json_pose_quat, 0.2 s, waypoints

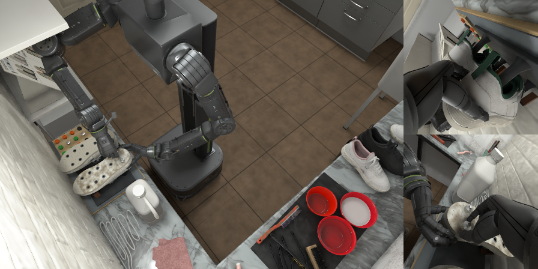R 398 81 185, -7 -2 -100, 26 97 -3, 13, tips 14 21 105, 13 55 106, 5 38 58, -9 35 52, -19 35 47. L 389 93 124, 100 0 7, 0 100 0, 66, tips 13 7 104, 17 -69 106, 3 -73 105, -11 -75 102, -23 -72 92. Base. Camera 463 710 1271, -32 -37 -87, -76 65 0
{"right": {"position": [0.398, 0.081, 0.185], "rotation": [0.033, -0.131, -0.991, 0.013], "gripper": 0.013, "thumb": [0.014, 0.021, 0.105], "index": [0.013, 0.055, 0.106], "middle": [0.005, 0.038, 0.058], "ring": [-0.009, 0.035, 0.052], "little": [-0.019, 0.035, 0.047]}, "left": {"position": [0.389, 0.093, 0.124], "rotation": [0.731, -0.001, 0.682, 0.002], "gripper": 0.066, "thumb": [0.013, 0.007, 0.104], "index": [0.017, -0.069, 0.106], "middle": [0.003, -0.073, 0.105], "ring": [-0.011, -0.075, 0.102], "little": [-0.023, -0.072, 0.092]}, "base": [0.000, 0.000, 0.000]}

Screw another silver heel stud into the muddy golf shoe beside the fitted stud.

{"right": {"gripper": 0.010, "thumb": [0.001, 0.025, 0.105], "index": [0.025, 0.052, 0.106], "middle": [0.005, 0.038, 0.057], "little": [-0.018, 0.035, 0.047]}, "left": {"position": [0.390, 0.093, 0.124], "gripper": 0.051, "thumb": [0.011, -0.026, 0.106], "index": [0.017, -0.053, 0.104], "middle": [0.004, -0.058, 0.102], "ring": [-0.010, -0.070, 0.102], "little": [-0.023, -0.069, 0.093]}}
